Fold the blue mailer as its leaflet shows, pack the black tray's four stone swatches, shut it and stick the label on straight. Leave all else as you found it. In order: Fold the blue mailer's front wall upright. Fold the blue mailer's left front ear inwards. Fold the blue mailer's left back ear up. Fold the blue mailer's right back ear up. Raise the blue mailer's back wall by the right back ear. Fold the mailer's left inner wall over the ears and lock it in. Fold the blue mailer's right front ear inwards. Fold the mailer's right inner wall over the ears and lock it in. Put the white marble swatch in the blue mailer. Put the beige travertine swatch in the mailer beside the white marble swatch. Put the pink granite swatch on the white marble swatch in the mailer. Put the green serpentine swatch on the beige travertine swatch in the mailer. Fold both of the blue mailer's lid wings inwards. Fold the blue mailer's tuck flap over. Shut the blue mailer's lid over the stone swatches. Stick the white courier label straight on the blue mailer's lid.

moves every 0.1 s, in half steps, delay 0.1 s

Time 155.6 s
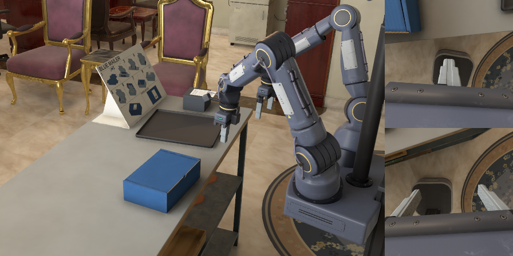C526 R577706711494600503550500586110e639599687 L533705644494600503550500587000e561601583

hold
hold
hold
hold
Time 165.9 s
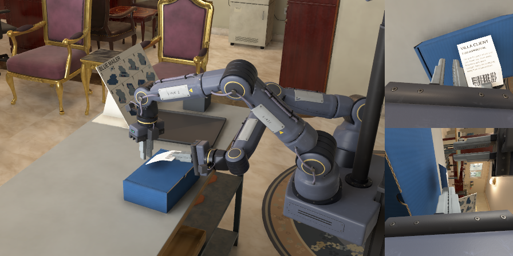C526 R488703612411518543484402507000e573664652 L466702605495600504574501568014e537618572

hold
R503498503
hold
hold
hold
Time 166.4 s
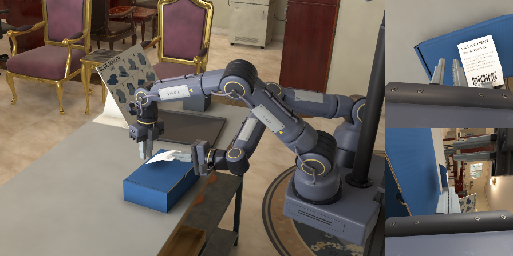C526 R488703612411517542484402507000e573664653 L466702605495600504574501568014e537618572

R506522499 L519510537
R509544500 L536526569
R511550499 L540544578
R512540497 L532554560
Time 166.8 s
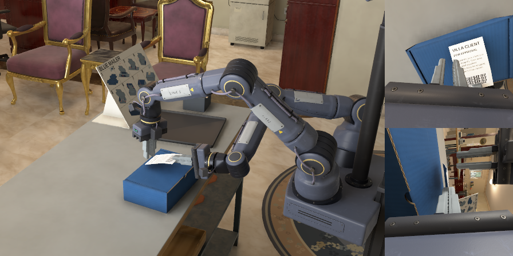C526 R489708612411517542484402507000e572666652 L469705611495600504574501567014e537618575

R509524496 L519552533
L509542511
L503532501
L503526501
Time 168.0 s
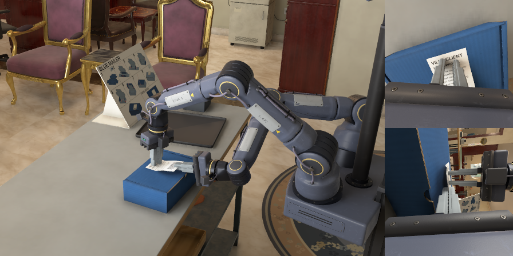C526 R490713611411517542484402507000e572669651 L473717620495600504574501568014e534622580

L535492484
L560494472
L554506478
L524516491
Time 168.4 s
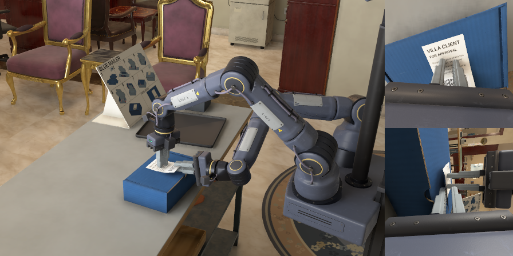C526 R490713611411518542484402507010e572669651 L480717616495600504574501568014e538617577

R501496502e499506503 L504516500
R501494502
R505494497
R515494493
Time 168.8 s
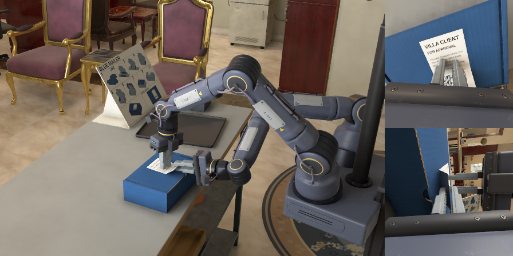C526 R490713611411517542484402507010e572670651 L481717616495600504574501568014e539616576

R527494487
R539490484
R547480478 L503504501
R553470476500500500510e505462482 L504490500
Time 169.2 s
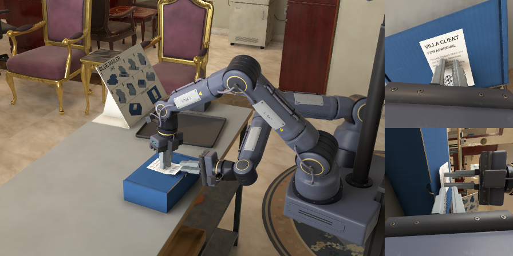C526 R495712609411518542484402507010e572668651 L481717616495600504574501568014e539616576

R553458476e510444478 L516474492
R549452477500502500520e513438472 L534462487
R539460484e512452479 L544474482
R528474489e510466484 L546496481
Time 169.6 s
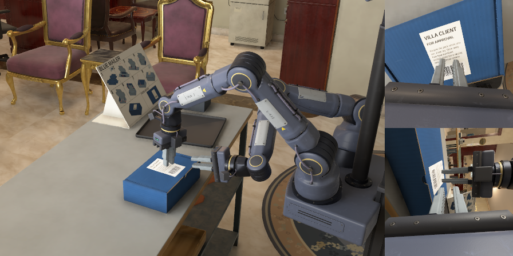C526 R506703604411518542484402508023e574658647 L485713614495600504574501568014e542613574

R514488498500500500500e505482491 L531518486
R506494499 L516528492
L505532497
L504528500
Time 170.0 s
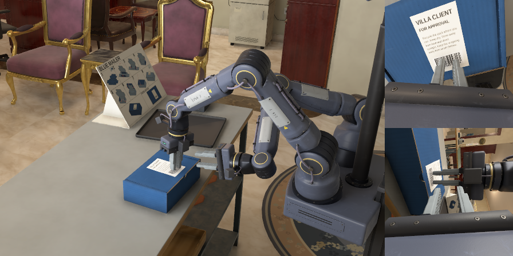C526 R508701603411518542484402508030e575653645 L490717611495600504574501568014e545611572

L503514501
hold
hold
hold
hold
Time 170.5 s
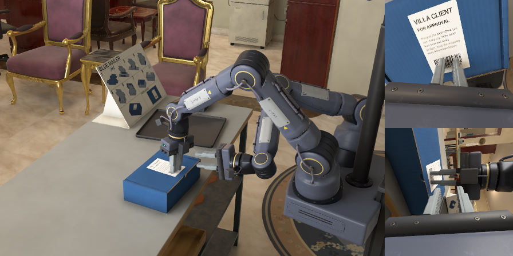C526 R508701603411518542484402508030e575653645 L490718611495600504574501568014e544611573

L503502501
L499488503500500500530
L481478511
L461470520
R504498500 L445480529
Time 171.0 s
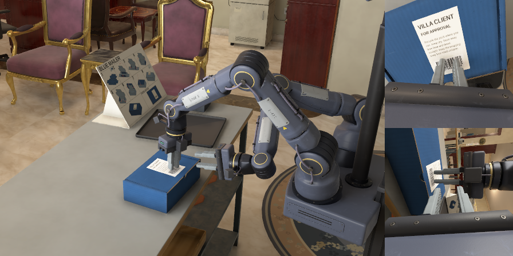C526 R508701603411518542484402508030e575653645 L487715612495600504574501568017e544611573

L436492534
L444508530
L459518521
L481524511
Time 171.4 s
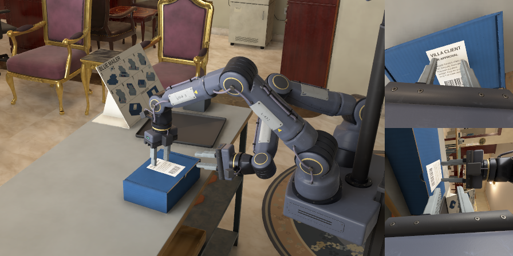C526 R508701603411518542484402508030e575653645 L475715618496600503574501568044e537618578

L495524504
L502516499
hold
hold
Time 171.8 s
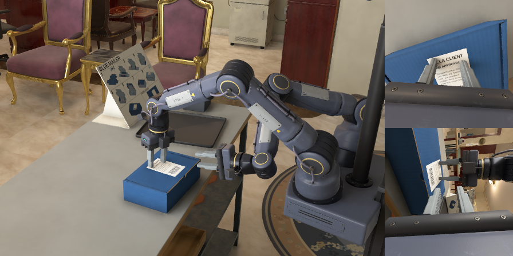C526 R509701603411518542484402508030e575653645 L473717619495600504574501568044e535621580

hold
L502504499
L507494497
L535492484
L560496472
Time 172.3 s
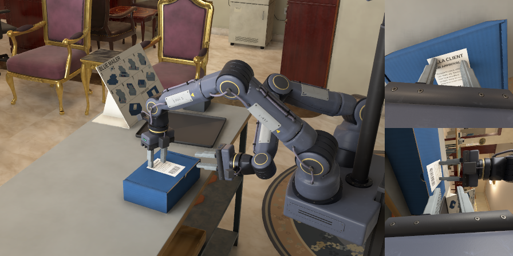C526 R508702603411518542484402508030e575653645 L473717619496600503574501568044e535621580

L552506478
L523516492
L504516500
hold
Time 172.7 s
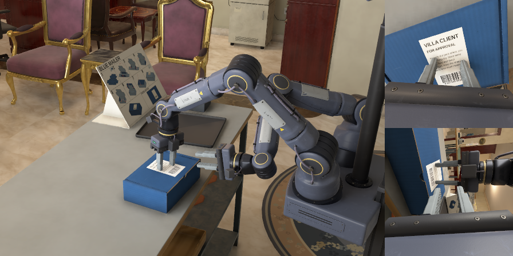C526 R509701603411518542484402507030e575653645 L482717615495600504574501568044e539616576

hold
L503512501
L503504501
L508494498
L533492485
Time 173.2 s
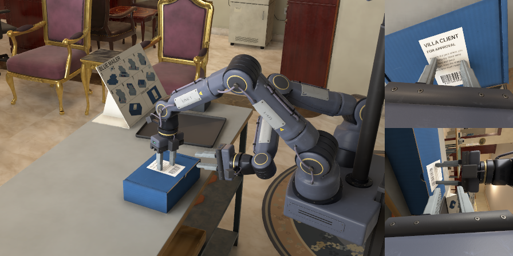C526 R508701603411518542484402508030e575653645 L482717615495600504574501568044e539616577

L558496473
L549508477
L524518491
L502516499
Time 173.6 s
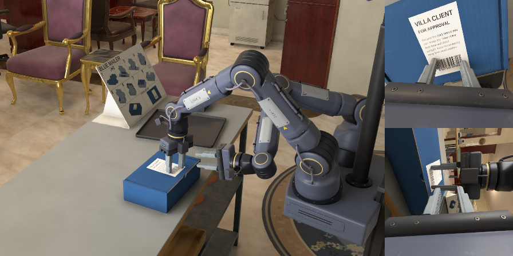C526 R509701603411518542484402507030e575653645 L490717611495600504574501568044e544611573

hold
hold
hold
L502480499
L501444497
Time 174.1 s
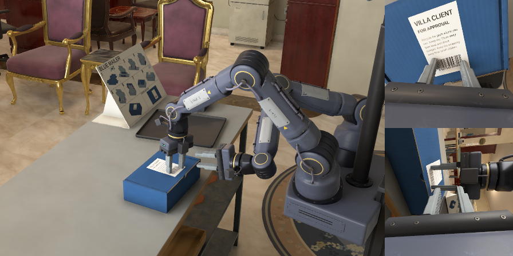C526 R508701603411518542484402508030e575653645 L490718611495600504574501568044e543612573

L499416489
L501412473
L499426454
L496440438
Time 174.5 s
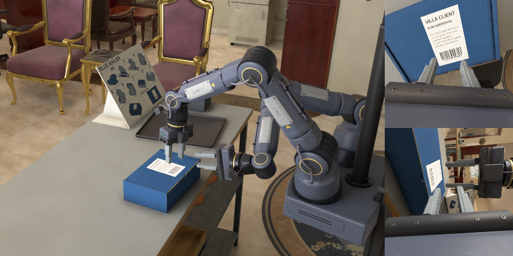C526 R508701603411518542484402508030e575653645 L489704609495600504574501568044e550607569

L493450428
L494458430
L499474454
hold
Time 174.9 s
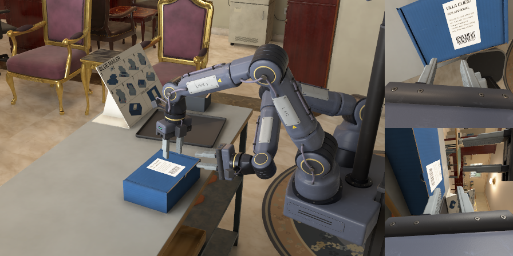C526 R508701603411518542484402508030e575653645 L488694595495600504574501568044e556604562

hold
hold
L502498499
hold
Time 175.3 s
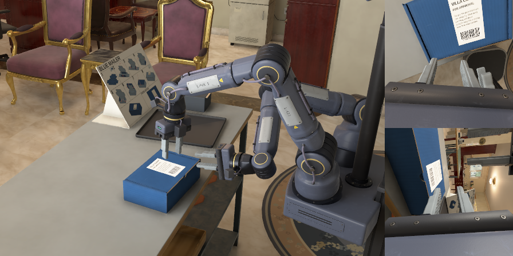C526 R508701603411518542484402508030e575653645 L488693593495600504574501568044e557603561

hold
hold
hold
hold
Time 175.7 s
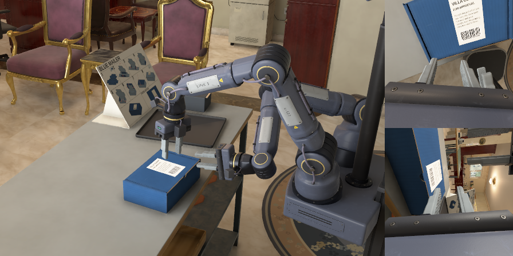C526 R508701603411518542484402508030e575653645 L488693593495600504574501568044e557603561

hold
hold
hold
hold
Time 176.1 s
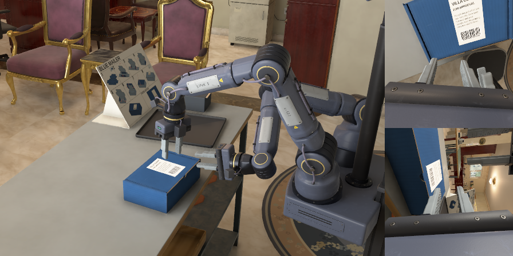C526 R508701603411518542484402508030e575653645 L488693593495600504574501568044e557603561

done
